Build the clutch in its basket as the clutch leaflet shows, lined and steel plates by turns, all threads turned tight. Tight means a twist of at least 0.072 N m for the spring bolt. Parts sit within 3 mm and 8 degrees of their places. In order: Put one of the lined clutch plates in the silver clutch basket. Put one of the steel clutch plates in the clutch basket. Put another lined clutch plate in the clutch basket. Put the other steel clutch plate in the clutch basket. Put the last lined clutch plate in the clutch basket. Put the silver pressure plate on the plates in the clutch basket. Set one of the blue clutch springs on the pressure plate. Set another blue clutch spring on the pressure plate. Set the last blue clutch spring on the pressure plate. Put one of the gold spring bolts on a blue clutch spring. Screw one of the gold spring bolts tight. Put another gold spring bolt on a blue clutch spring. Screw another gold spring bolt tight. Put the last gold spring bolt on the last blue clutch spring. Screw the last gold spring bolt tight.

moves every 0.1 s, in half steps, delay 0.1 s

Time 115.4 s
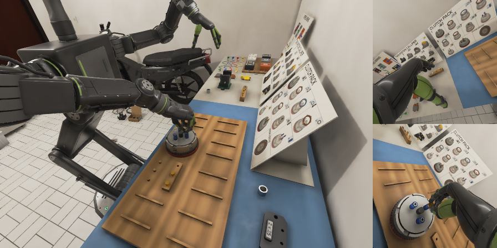C537 R493599374511599502596489524000t515539624i526557626m506548623r490543556l478542551e425524307 L521547465500600500403500524096t515512623i521394624m504394625r487393622l472396602e465539528

R496504501
hold
R496504501
hold
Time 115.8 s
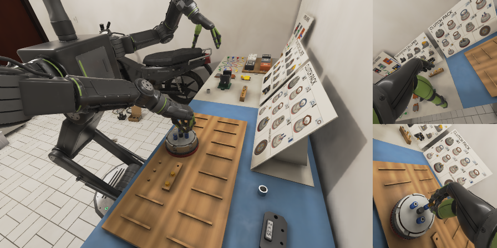C537 R493599374511599502596489524000t515539624i526557626m506548623r490543556l478542551e425524307 L521547465500600500403500524096t515512623i521394624m504394625r487393622l472396602e465539528

hold
R496504501
R494502502
R495502503
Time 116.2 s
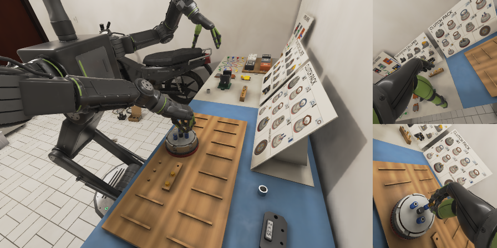C537 R493599374511599502596489524000t515539624i526557626m506548623r490543556l478542551e425524307 L521547465500600500403500523096t515512623i521394624m504394625r487393622l472396602e465539528

R498502504
R499502503
R500502500
R500500500
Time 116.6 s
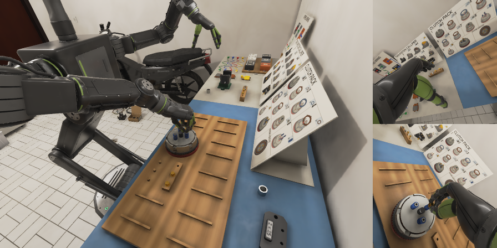C537 R493599375510599502596489524000t515539624i526557626m506548623r490543556l478542551e426524307 L521547465500600500403500523096t515512623i521394624m504394625r487393622l472396602e465539528

R502498499
R499498498
hold
hold
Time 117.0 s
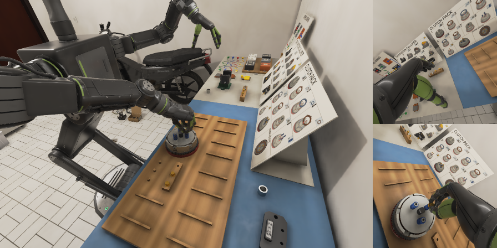C537 R493599374510599502596490524000t516538624i526557626m506547623r490543556l478542551e426524307 L521547465500600500403500524096t515512623i521394624m504394625r487393622l472396602e465539528

hold
R498500501502544503500
R499500503502592506500e565502553
R499498503502614506500
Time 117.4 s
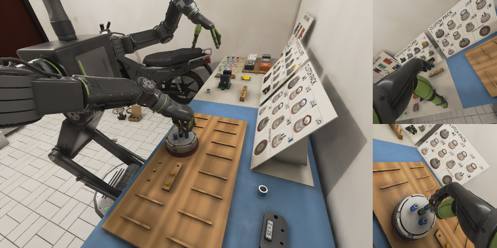C537 R493599374509600501600491503000t516538624i526557626m506547623r490543556l478542551e428525308 L521547465500600500403500523096t515512623i521394624m504394625r487393622l472396602e465539528

R501498504502618506500
R501500504503618505500
R499500503505618504500e562516588
R500500500505618504500e550506585
